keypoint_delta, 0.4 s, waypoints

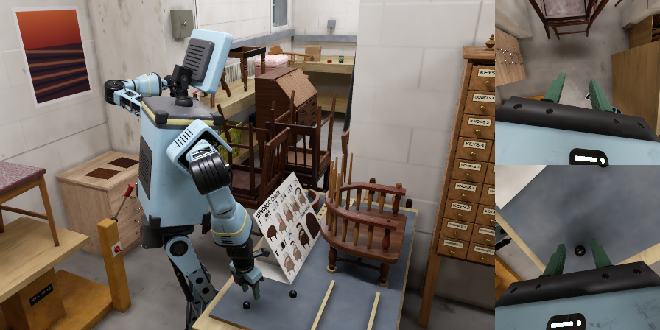R -10 928 1071, 15 98 14, 69 0 -73, 46. L -361 592 2138, 25 94 24, 71 -1 -70, 46. Base. Camera 1755, -1 39 92, 100 2 0

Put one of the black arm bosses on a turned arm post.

R481504485503500501499501498 L501500500500500500500500500 B500500500
